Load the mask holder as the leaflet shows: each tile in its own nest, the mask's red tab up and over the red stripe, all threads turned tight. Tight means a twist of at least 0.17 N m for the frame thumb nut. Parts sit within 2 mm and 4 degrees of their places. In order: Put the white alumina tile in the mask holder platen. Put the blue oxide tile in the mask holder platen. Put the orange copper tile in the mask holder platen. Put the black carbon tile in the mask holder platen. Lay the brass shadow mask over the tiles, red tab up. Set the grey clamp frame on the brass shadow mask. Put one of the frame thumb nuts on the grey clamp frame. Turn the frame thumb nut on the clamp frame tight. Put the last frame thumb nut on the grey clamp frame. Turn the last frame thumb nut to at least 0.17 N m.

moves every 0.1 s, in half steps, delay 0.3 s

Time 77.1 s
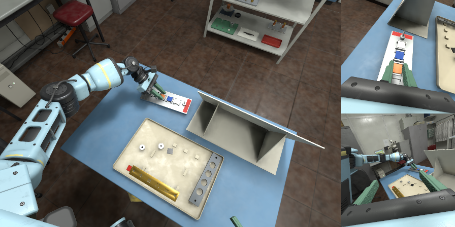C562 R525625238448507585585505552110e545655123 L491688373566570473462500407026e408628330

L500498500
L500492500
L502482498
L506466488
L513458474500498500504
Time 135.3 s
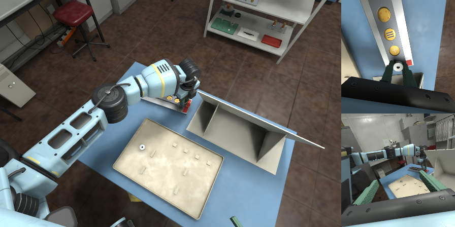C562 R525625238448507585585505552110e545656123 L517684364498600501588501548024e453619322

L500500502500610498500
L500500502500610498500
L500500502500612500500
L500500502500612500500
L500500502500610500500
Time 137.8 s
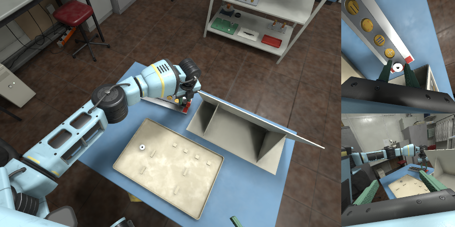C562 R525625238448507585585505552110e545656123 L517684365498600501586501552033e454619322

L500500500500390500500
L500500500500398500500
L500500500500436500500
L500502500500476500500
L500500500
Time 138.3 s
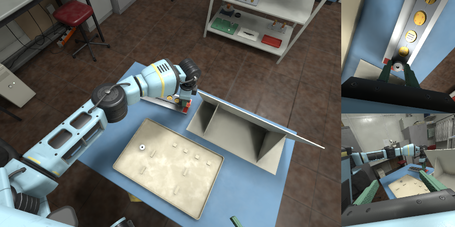C562 R525625238448507585585505552110e545656124 L517684365499600501502499600033e453619322

hold
L500500500500500500467
L500500500
hold
hold
L500500502500508500500
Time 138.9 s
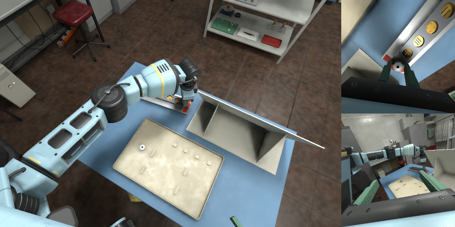C562 R525625238448507585585505552110e545656124 L517684364499600501491499600025e453619322

L500500502500546500500
L500500502500588500500
L500500502500608500500
L500500502500610500500
L500500502500612500500
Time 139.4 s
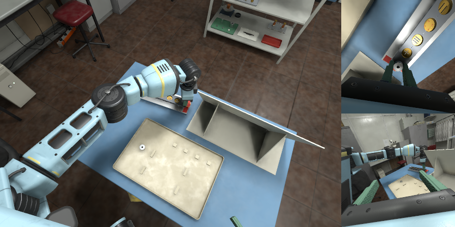C562 R525625238448507585585505552110e545656124 L517684364498600501515499599024e453619322

L500500502500612500500
L500500502500610500500
L500500502500610498500
L500500502500612498500
L500500502500612500500
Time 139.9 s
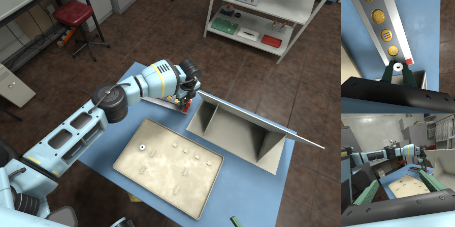C562 R525625238448507585585505552110e545656124 L517684364498600501593501538024e453619322

L500500502500610500500
L500500502500610500500
L500500502500612498500
L500500502500612498500
L500500502500610500500
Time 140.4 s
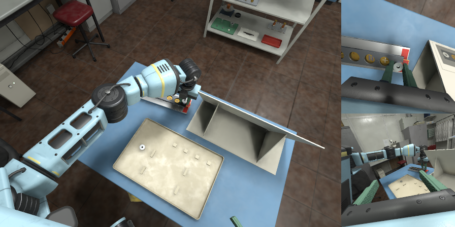C562 R525625238448507585585505552110e545656124 L517684364498600501580502440024e453619322

L502498502500604500510
L502498502500566500509
L500500500
hold
L500500500500492500500
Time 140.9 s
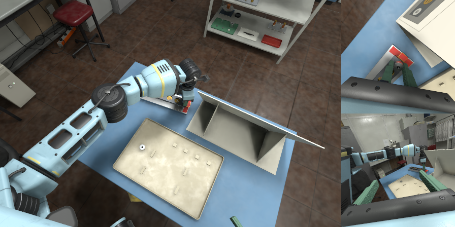C562 R525625238448507585585505552110e545656124 L517684365498600501495501400034e454619322

L500500500500454500500
L500500498500412500500
L500500498500394500500
L500500500500392500500
L500500502500390500500
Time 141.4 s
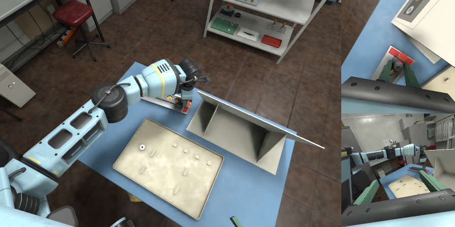C562 R525625238448507585585505552110e545656124 L517684365498600501514501401033e453619322

L500500500500390500500
L500500500502390500500
L500500500502390500500
L500500500500390500500
L500500500500388500500
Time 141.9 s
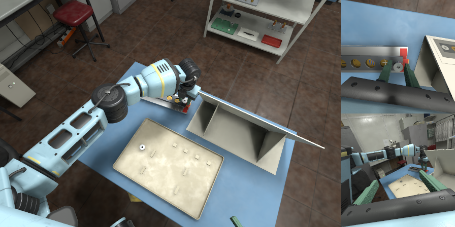C562 R525625238448507585585505552110e545656124 L517684364499600501592502462033e453619322

L500500500500390500500
L500500500500390500500
L500500500500390500500e506494500
L500500500500390500500
L500500500500390500500
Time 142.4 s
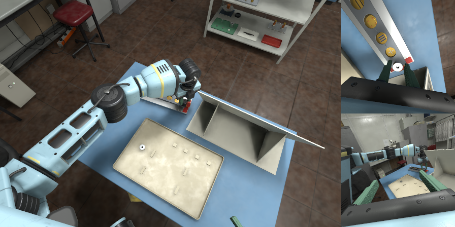C562 R525625238448507585585505552110e545656124 L517684364499600502580500560033e453620322

L500502500500398500500
L500500500500436500500
hold
L500500500500496500500
L500500500
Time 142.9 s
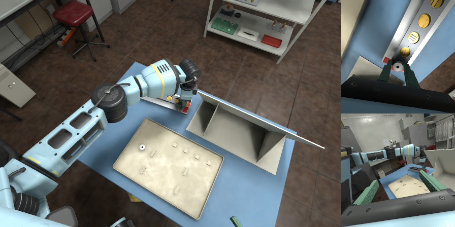C562 R525625238448507585585505552110e545656124 L517684365498600502495498600033e453619322

hold
L500500500500502500467
hold
hold
hold
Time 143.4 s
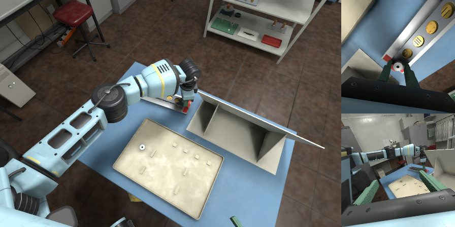C562 R525625238448507585585505552110e545656124 L517684365498600502491498600033e453619322

L500500502500506500500
L500500502500546500500
L500500500500588500500
L500500502500606500500
L500500502500610500500
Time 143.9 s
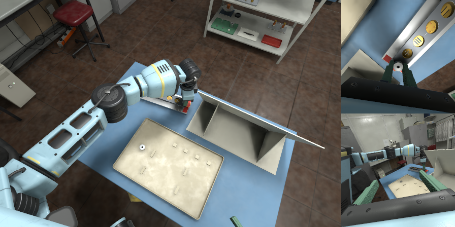C562 R525625238448507585585505552110e545656124 L517684364498600501498499600024e453619322

L500500502500608500500
L500500502500610500500
L500500502500610500500
L500500502500610500500
L500500502500610500500
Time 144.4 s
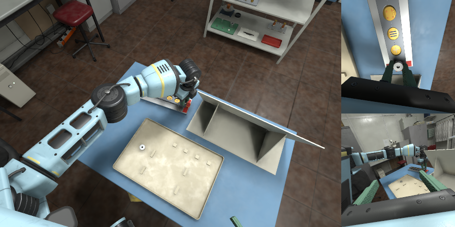C562 R525625238448507585585505552110e545656124 L517684364498600501583501556024e453619322

L500500502500612500500
L500500502500610500500
L500500502500610500500
L500498502500612500500
L502498502500612500500
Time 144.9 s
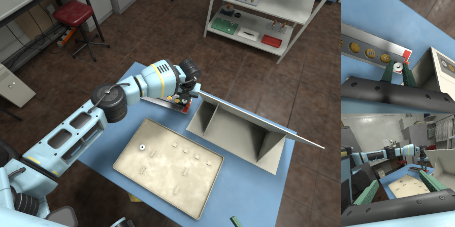C562 R525625238448507585585505552110e545656124 L517684364498600501590502457024e453619322

L502498502500610500500
L502498502500602498510
L502498502500562498509
L500500500500522500500
hold
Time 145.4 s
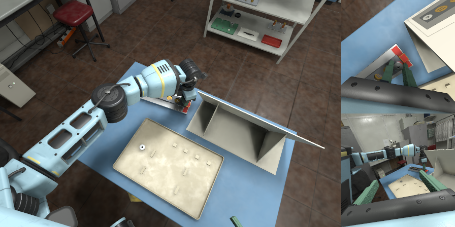C562 R525625238448507585585505552110e545656124 L517684364498600502509502400024e453619322

L500500500500492500500
L500500500500454500500
L500500500500414500500
L500500500500394500500
L500500500500390500500
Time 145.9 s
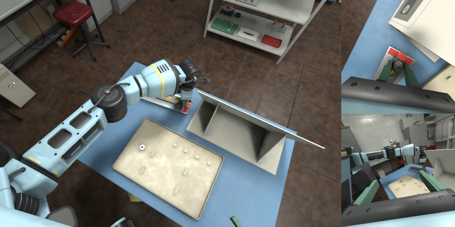C562 R525625238448507585585505552110e545656124 L517684365499600502497502400033e453619322

L500500500500388500500
L500500500500388500500
L500500500500390500500
L500500500500390500500
L500500500500390500500
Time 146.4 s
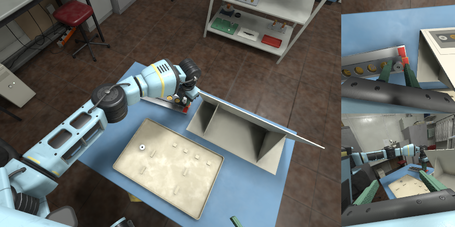C562 R525625238448507585585505552110e545656124 L517684365498600501583502444033e453619322

L500500498500392500500
L500500498500392500500
L500500500500390500500
L500500500500390500500e506494502
L500500500500390500500
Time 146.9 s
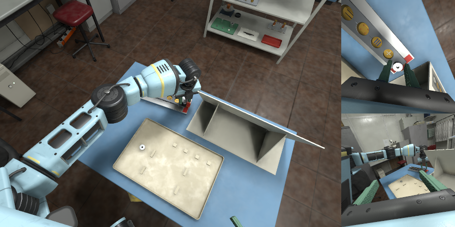C562 R525625238448507585585505552110e545656124 L517684364499600501591501542033e453620322

L500500500500390500500
L500500500500398500500
L500500500500436500500
hold
L498500500500496500500
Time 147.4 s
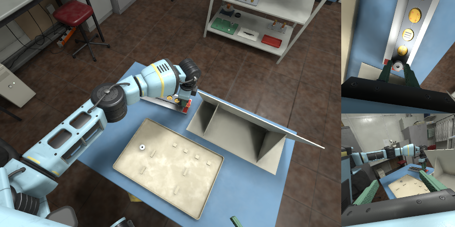C562 R525625238448507585585505552110e545656124 L517684364499600501510499599033e453619322

hold
hold
L500500500500502500467
hold
hold
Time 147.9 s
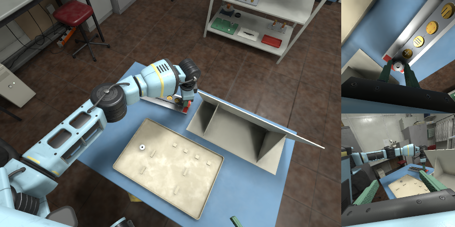C562 R525625238448507585585505552110e545656124 L517684364499600501491498600033e452619322

hold
L500500502500506500500
L500500502500546500500
L500500502500588500500
L500500500500606500500
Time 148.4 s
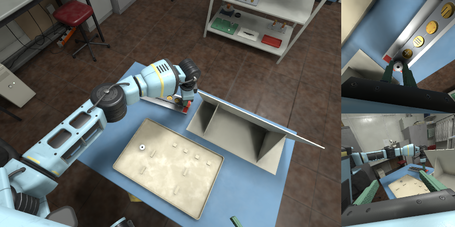C562 R525625238448507585585505552110e545656124 L517684364499600501492499600024e453619322

L500500500500610500500
L500500500500610500500
L500500500500610500500
L500500500500610500500
L500500500500610500500
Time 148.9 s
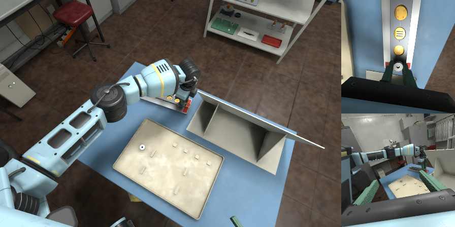C562 R525625238448507585585505552110e545656124 L517684364499600501570500572024e453619322

L500500500500608500500
L500500500500610500500
L500500500500610500500
L500500500500610500500
L500500500500610500500
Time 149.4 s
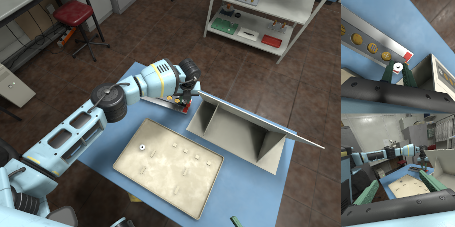C562 R525625238448507585585505552110e545656124 L517684364499600501597502477024e453619322

L500500500500612500500
L500500500500610500500
L500500500500602500510
L500500500500564500509
L500500500500522500500
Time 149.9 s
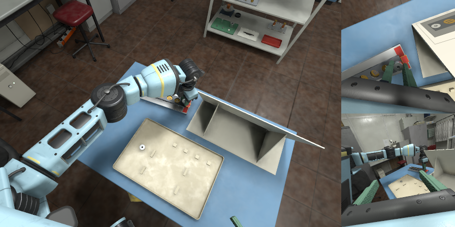C562 R525625238448507585585505552110e545656124 L517684364499600501529502404024e453619322

hold
L500500500500492500500
L500500500500458500500
L500500500500422500500
L500500500500404500500
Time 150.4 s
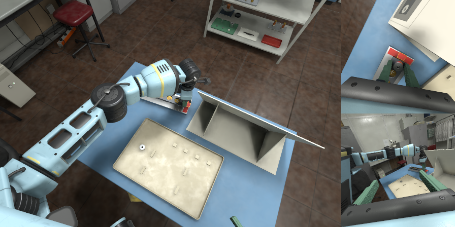C562 R525625238448507585585505552110e545656124 L517684364499600501491501400033e453619322

L500500500500402500500
L500500500500402500500
L500500500500400500500
L500500500500402500500
L500500500500402500500
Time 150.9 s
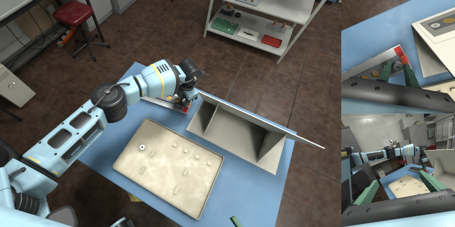C562 R525625238448507585585505552110e545656124 L517684364499600501562502422033e453619322

L500500500500402500500
L500500500500400500500
L500500500500400500500
L500500500500402500500
L500500500500402500500
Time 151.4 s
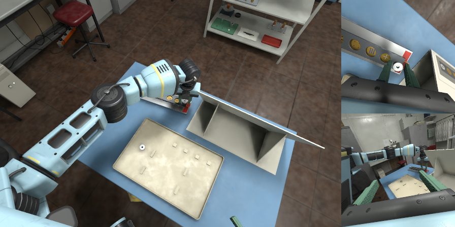C562 R525625238448507585585505552110e545656124 L517684364499600501600501504033e453619322

L500500500500402500500e502494500
L500500500500402500500
L500500500500402500500
L500500500500400500500
L500500500500408500500
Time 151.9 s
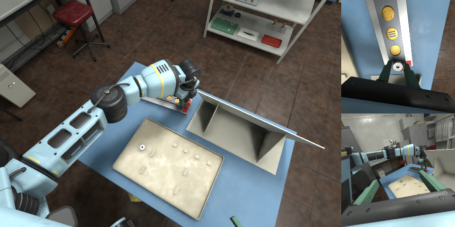C562 R525625238448507585585504552110e545656123 L517684364499600502557499582033e453619322

L500500500500444500500
L500500500498480500500
hold
hold
L500500500500500500467
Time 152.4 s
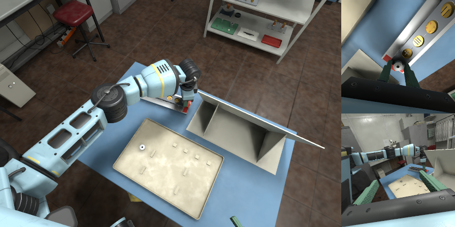C562 R525625238448507585585505552110e545656123 L517684364499600502489498599033e453619322

hold
hold
hold
L500500502502508500500
L500500502502544500500
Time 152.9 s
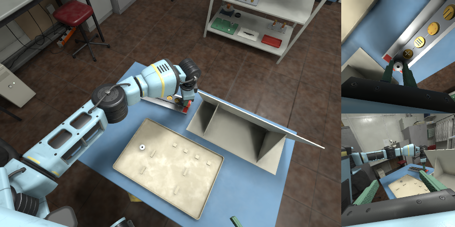C562 R525625238448507585585505552110e545656123 L517684364499600501488499599024e453619322

L500500502500582500500
L500500502500600500500
L500500502500604500500
L500500502500602500500
L500500502500602500500
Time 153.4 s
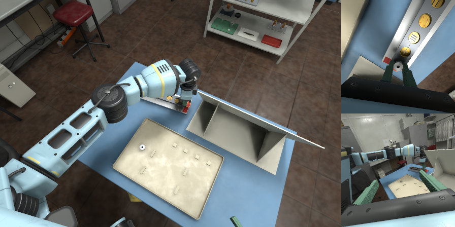C562 R525625238448507585585505552110e545656123 L517684364498600501529500596024e453619322

L500500502500602500500
L500500502500604500500
L500500502500604500500
L500500502500602498500
L500500502500604498500
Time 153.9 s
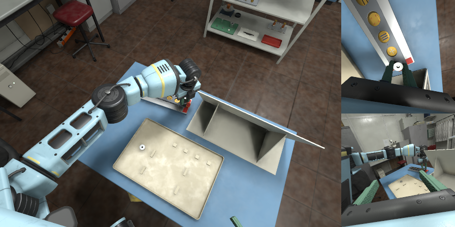C562 R525625238448507585585505552110e545656123 L517684364498600501595501530024e454619322

L500500502500604500500
L500500502500604500500
L500500502500594500510
L500500502500560500500
L502500500500522498500
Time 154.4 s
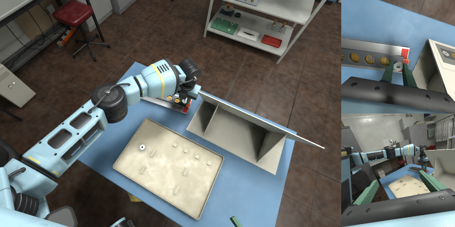C562 R525625238448507585585505552110e545656123 L517684364498600501579502439024e454619322

hold
hold
hold
L500500500500458500500
L500500500500416502500
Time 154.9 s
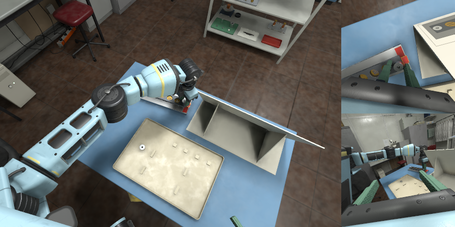C562 R525625238448507585585505552110e545656123 L517684365499600501552502414034e453619322

L500500500500402502500
L500500498500402500500
L498500500500402500500
L498500500500402500500
L500500500500402500500
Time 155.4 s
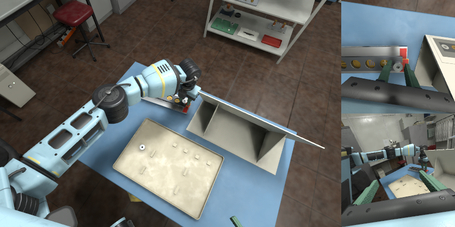C562 R525625238448507585585505552110e545656123 L517684364498600501590502457034e453619322

L500500500500400500500
L500500500500400500500
L500500500500402502500
L500500500500402502500
L502500500500402500500
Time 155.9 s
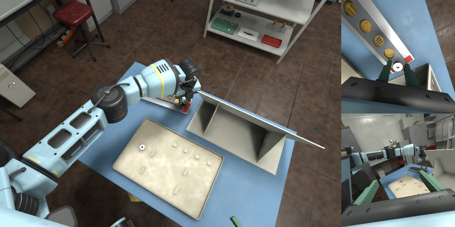C562 R525625238448507585585505552110e545656123 L517684364499600501588501547034e453619322

L500500500500400500500
L498500500500408500500
L500500500500442500500
hold
hold
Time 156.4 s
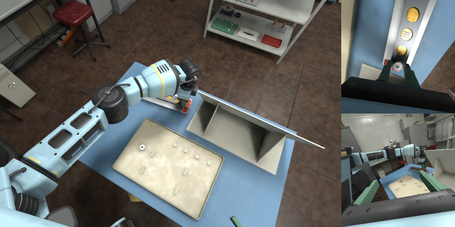C562 R525625238448507585585505552110e545656123 L517684364498600501516499599034e453620322

L500500500500500500500
hold
L500500500500500500466
hold
hold
hold
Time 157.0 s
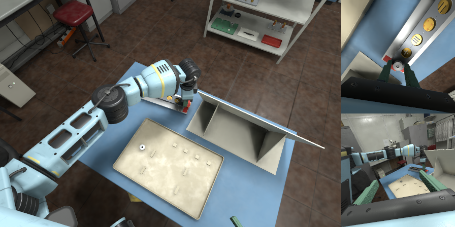C562 R525625238448507585585505552110e545656123 L517684365499600501498499600032e453620322

L500500502502506500500
L500500502502538500500
L500500502500574500500
L500500502500590500500
L500500502500594500500
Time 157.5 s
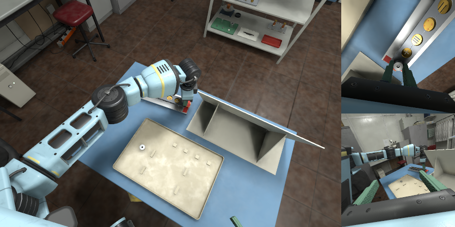C562 R525625238448507585585505552110e545656123 L517684364499600501504499600024e453620322

L500500502500594500500
L500500502500594500500
L500500502500592500500
L500500502500592500500
L500500502500594500500
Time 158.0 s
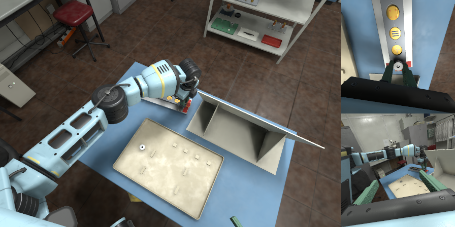C562 R525625238448507585585505552110e545656123 L517684364498600501577501564024e453620322

L500500502500592498500
L500500502500582498500
L500500502500572500500
L500500502500568500500
L500500500500564500500
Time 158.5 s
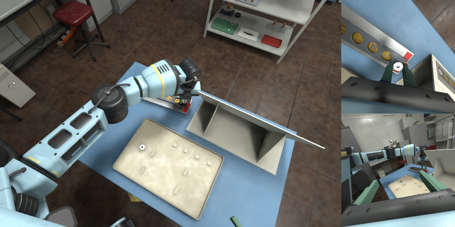C562 R525625238448507585585505552110e545656123 L517684364498600501599502484024e453620322

L500500500500548500500
L500500500500532500500
L500500500500524500500
L500500500500522500500
L498500500500522500500
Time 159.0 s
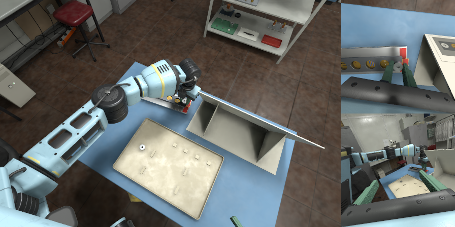C562 R525625238448507585585505552110e545656123 L517684364498600501576502435024e453619322

L498500500500524500500
L500500500500496500500
hold
hold
hold
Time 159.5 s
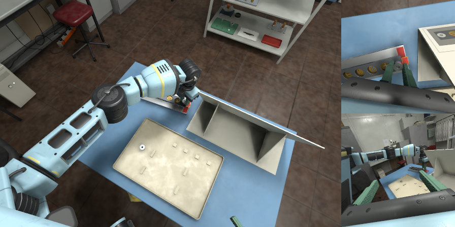C562 R525625238448507585585505552110e545656123 L517684364499600501563502422024e453619322

hold
L500500500500506500500
L500500500500514500500
hold
hold
hold
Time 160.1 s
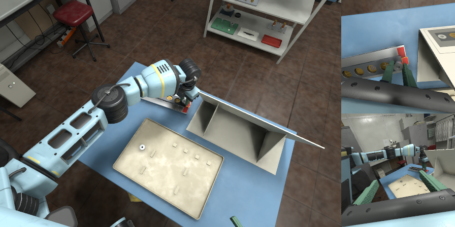C562 R525625238448507585585505552110e545656123 L517684364499600501565502424024e453619322

L500500500500510500500
L500500500500516500500
L500500500500512500500
L500500500500506500500
hold
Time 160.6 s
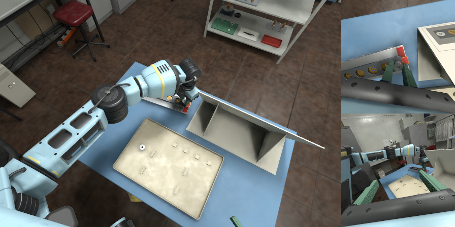C562 R525625238448507585585505552110e545656123 L517684364499600501560502420024e453619322

hold
L500500500500510500500
L500500500500516500500
hold
L500500500500504500500
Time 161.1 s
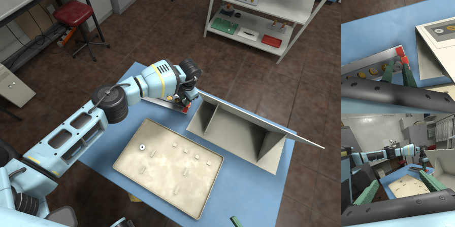C562 R525625238448507585585505552110e545656123 L517684364499600501556502417024e453619322

hold
hold
L500500500500514500500
L500500500500524500500
L500500500500518500500
